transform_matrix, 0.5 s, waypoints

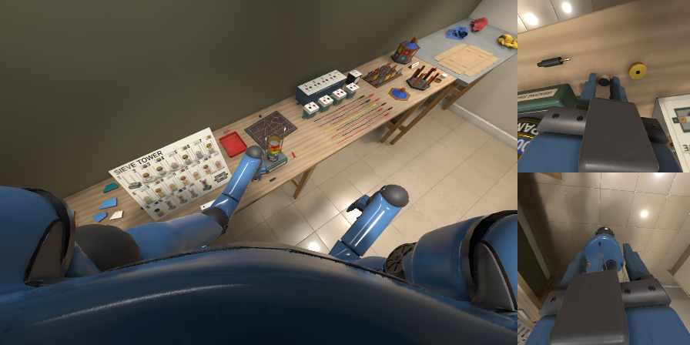R 316 -416 99, 0 0 -100, -65 -76 0, 69. L 515 40 18, 1 0 -100, -22 98 0, 29. Base. Camera 96 3 840, 48 2 -88, 5 -100 0
right matrix: 0.764 -0.645 -0.003 0.316 -0.645 -0.764 0.000 -0.416 -0.002 0.002 -1.000 0.099; gripper: 0.069
left matrix: -0.975 -0.221 0.006 0.515 -0.221 0.975 -0.003 0.040 -0.005 -0.004 -1.000 0.018; gripper: 0.029
base: 0.000 0.000 0.000

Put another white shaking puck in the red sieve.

left matrix: -0.976 -0.219 0.005 0.515 -0.219 0.976 -0.001 0.040 -0.005 -0.002 -1.000 0.019; gripper: 0.000
